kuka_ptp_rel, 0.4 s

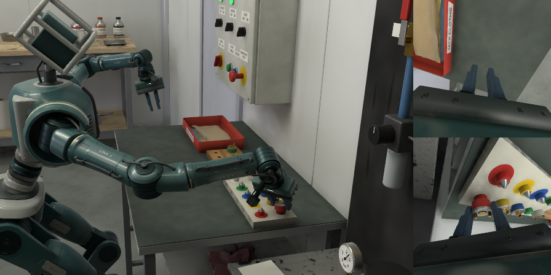R joints 73 47 -54 47 91 -75 -49, 649 -412 53, 42 38 -83, -67 74 0, 36. L joints 118 76 -100 119 -84 93 -46, 402 333 143, 21 0 -98, -98 0 -21, 20. Torso joints 246. Base. Camera 138 -1499 679, 24 91 -34, 97 -25 1

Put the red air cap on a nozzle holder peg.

R: PTP_REL {A1 -0.98, A2 -0.17, A3 0.16, A4 -0.19, A5 0.01, A6 0.84, A7 -0.47}
R: GRIP(33.1)
